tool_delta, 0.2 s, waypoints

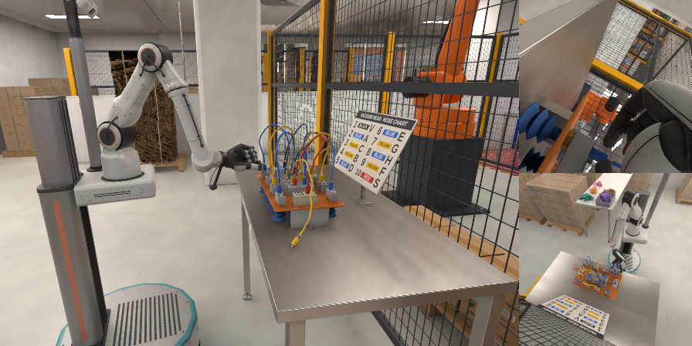R 13 353 1329, 98 18 7, -7 0 100, 8, tips 23 45 155, 25 87 157, 9 63 92, -14 59 82, -31 59 74. Base. Camera 1368, 0 28 96, 100 1 0

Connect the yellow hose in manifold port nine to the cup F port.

R498501482500500500510t501493500i498507500m499500508r500499506l501497507 B500500500
